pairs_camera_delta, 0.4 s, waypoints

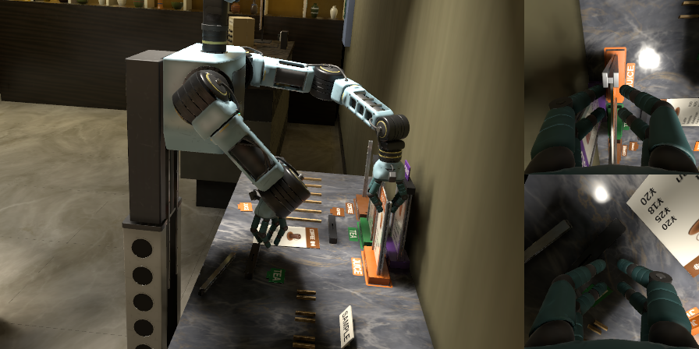R 18 191 1596, -5 94 34, 77 -18 61, 14, tips 18 -15 131, 19 15 131, -19 15 131, -19 -15 131. L 341 85 1501, 1 94 35, -99 -3 12, 18, tips 19 18 130, 19 -16 130, -19 -17 130, -19 17 130. Base. Camera 782, 5 -94 -34

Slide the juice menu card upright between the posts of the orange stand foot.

R: position x=+0 y=+0 z=+0 grip=+1 thumb thumb_x=+0 thumb_y=+0 thumb_z=+0 index index_x=+0 index_y=+0 index_z=+0 middle middle_x=+0 middle_y=+1 middle_z=+0 ring ring_x=+0 ring_y=+0 ring_z=+0 | L: position x=-1 y=-39 z=-14 grip=+2 thumb thumb_x=+0 thumb_y=+0 thumb_z=+0 index index_x=+0 index_y=-2 index_z=+0 middle middle_x=+0 middle_y=-1 middle_z=+0 ring ring_x=+0 ring_y=+1 ring_z=+0 | base forward=+0 left=+0 turn_left=+0.0
